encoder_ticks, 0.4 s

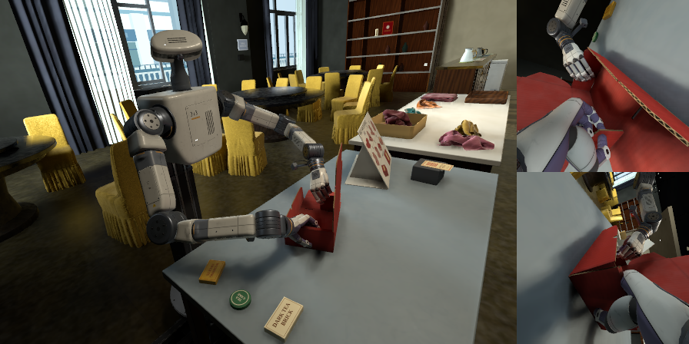R joints 27 22 -22 82 77 -66 -101, 599 -113 28, 51 27 -82, -22 96 18, 8, tips 16 38 123, 21 60 125, 4 62 124, -12 62 121, -27 63 109. L joints 52 45 -71 95 73 -38 -51, 583 126 39, 44 1 -90, -10 99 -4, 0, tips 16 -36 105, 19 -51 107, 7 -45 63, -10 -43 56, -22 -42 51. Torso joints 694. Base. Camera 830 -784 597, -47 79 -40, 87 48 -8
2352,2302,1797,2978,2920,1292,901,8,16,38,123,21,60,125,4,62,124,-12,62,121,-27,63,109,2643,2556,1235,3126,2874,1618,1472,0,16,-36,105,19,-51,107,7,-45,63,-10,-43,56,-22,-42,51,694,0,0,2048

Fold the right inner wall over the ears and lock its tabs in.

2326,2292,1810,2949,2945,1328,803,0,16,46,121,21,55,123,4,61,124,-12,62,122,-27,61,109,2637,2545,1228,3104,2884,1620,1456,0,21,-58,92,25,-31,91,7,-45,63,-11,-43,56,-21,-41,51,692,0,0,2048
